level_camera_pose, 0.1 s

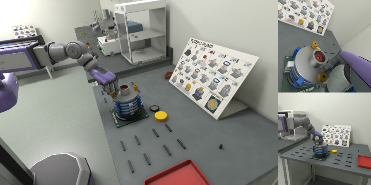R -164 364 585, -1 100 -1, 93 1 -36, 23, tips 15 28 122, 24 65 123, 6 68 123, -9 31 78, -18 32 70. Base. Camera 516, -6 54 84, 99 11 0
R459591396499600499593501464023t500500500i500500500m500500500r500500500l500500500 B500500500

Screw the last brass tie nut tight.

R459591396500600500597500477005t500505500i500497500m500494500l500500501
